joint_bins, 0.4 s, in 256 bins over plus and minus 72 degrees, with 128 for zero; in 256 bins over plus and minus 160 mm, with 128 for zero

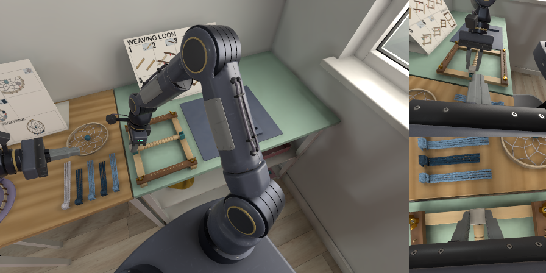R joints -10 45 0 97 5 31 -72, 506 -32 64, 10 41 -91, 97 -23 0, 26. L joints 33 46 32 85 24 68 67, 505 122 181, -8 -91 -41, -100 9 0, 0. Torso joints 481. Base. Head -35 56. Camera 32 -40 703, 46 -32 -83, -57 -82 0

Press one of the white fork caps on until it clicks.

129 129 128 128 128 127 128 2 128 128 128 128 128 128 128 0 128 128 128 128 128 128
